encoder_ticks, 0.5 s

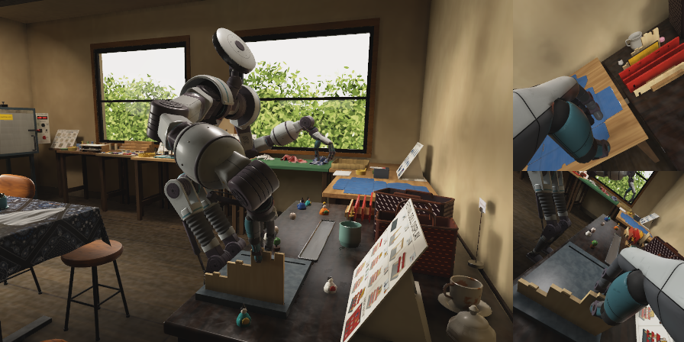R joints 77 75 -69 51 129 -96 -122, 527 -750 151, -3 10 -99, -3 99 10, 4, tips 22 45 153, 29 69 155, 6 69 154. L joints -2 50 42 126 61 -80 6, 482 560 262, 0 -1 -100, -100 -1 0, 40, tips 21 -28 153, 30 -89 155, 6 -88 154. Torso joints 467. Base. Camera 801 -1536 496, -34 93 -15, 94 34 1
2929,2905,1265,2628,3513,956,666,4,22,45,153,29,69,155,6,69,154,2030,2620,2527,3477,2739,1142,2121,40,21,-28,153,30,-89,155,6,-88,154,467,0,0,2048

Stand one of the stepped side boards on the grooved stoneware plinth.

2933,2893,1264,2612,3504,946,668,7,22,43,153,30,71,155,6,70,154,2030,2621,2527,3477,2739,1142,2121,40,22,-28,153,30,-88,154,6,-88,154,467,0,0,2048
